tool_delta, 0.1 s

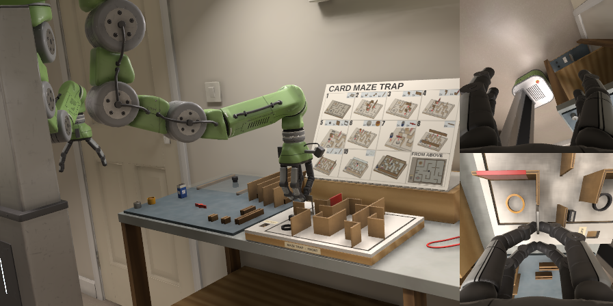R 147 387 1378, 0 100 -3, -67 -2 -75, 0, tips 19 -4 146, 18 9 146, -18 5 145, -18 -4 145. L -556 325 1834, 0 100 0, 97 0 23, 126, tips 18 74 147, 18 -74 147, -18 -74 147, -18 74 147. Base. Camera 462, -2 18 98, 99 10 0

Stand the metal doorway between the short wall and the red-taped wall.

R500500504t500529480i500459470m500462471r500539469 L500500500 B500500500
